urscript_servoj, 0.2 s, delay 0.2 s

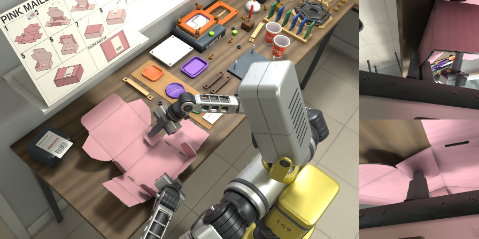R joints 47 23 -57 86 59 -59 141, 531 -4 43, 32 55 -77, -95 16 -28, 0. L joints 28 62 -68 135 30 -41 160, 331 94 42, 42 -58 -69, 87 5 49, 3. Torso joints 369. Base. Camera -56 622 1303, 35 -48 -80, -74 -67 8
servoj([0.8198, 0.4027, -0.9944, 1.4992, 1.0220, -1.0217, 2.4525]) # right
rq_move(255) # right
servoj([0.4826, 1.0874, -1.1818, 2.3571, 0.5297, -0.7082, 2.7993]) # left
rq_move(249) # left
set_torso([0.369])
set_base([0.000, 0.000, 0.0000])

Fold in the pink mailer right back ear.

servoj([0.8149, 0.3855, -0.9994, 1.4729, 1.0140, -1.0081, 2.4413]) # right
servoj([0.4874, 1.0873, -1.1852, 2.3554, 0.5382, -0.7068, 2.7898]) # left
rq_move(255) # left
set_base([0.000, 0.000, -0.0001])
